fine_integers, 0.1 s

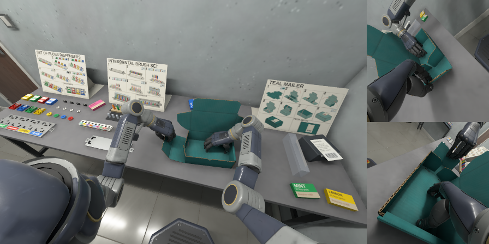R 519 -29 16, 1 1 -100, -18 98 1, 80, tips 16 -2 124, 21 94 125, 6 93 124, -12 94 122, -27 94 107. L 465 224 87, 14 3 -99, -18 98 0, 5, tips 15 -37 124, 21 -56 126, 4 -57 125, -12 -53 122, -28 -54 109. Base. Camera 104 25 662, 64 20 -74, 30 -96 0
51874,-2890,1593,-2873,31208,113,8000,1629,-151,12377,2149,9402,12497,555,9297,12408,-1234,9429,12176,-2713,9415,10733,46479,22362,8662,-2679,29884,198,502,1504,-3690,12428,2093,-5642,12556,434,-5743,12509,-1231,-5293,12178,-2779,-5361,10916,0,0,0

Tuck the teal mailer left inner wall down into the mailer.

51753,-3075,169,-2842,31299,13,7796,1519,22,12379,2123,9276,12519,433,9371,12529,-1230,9449,12174,-2722,9508,10738,46952,20470,10752,-2667,29905,211,0,1654,-5215,11981,2093,-5221,12301,434,-5230,12361,-1225,-5228,12160,-2774,-5401,10911,3,0,1
